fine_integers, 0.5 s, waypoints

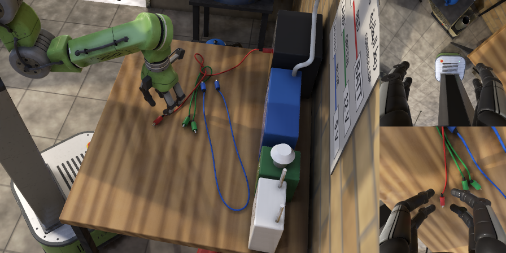R 274 -342 62, 5 1 -100, 29 -96 0, 31, tips 18 -23 147, 18 23 147, -18 23 147, -18 -24 147. L 370 117 137, 0 0 -100, 0 -100 0, 126, tips 18 74 147, 18 -74 147, -18 -74 147, -18 74 147. Base. Camera -70 -1006 934, 33 51 -80, 83 -56 -1
27396,-34163,6167,-30990,-4619,-763,3052,1842,-2311,14684,1842,2341,14652,-1842,2287,14698,-1842,-2350,14689,37036,11720,13749,-31410,2,28,12610,1842,7402,14656,1842,-7409,14653,-1842,-7409,14653,-1842,7410,14652,0,0,0

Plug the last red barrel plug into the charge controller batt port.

27190,-34223,5027,-31067,-4235,-875,1357,1842,-1263,14382,1842,898,14250,-1842,734,14200,-1842,-808,14187,37008,11737,13756,-31413,1,8,12610,1842,7402,14657,1842,-7410,14652,-1842,-7410,14652,-1842,7409,14653,13,-11,-3
